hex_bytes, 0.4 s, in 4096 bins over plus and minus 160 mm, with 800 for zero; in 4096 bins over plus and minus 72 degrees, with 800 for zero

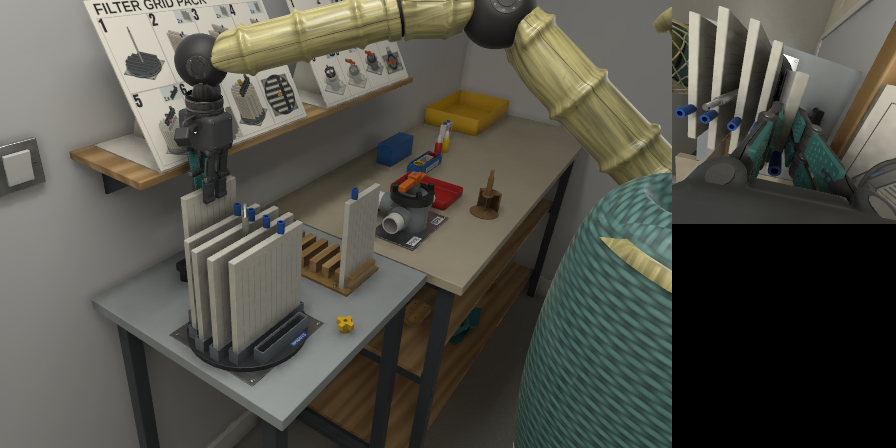R -208 444 890, -1 100 0, -82 -1 57, 13. Camera 734, 3 49 87, 100 -6 0

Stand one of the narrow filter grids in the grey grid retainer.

800801893800800800FFF
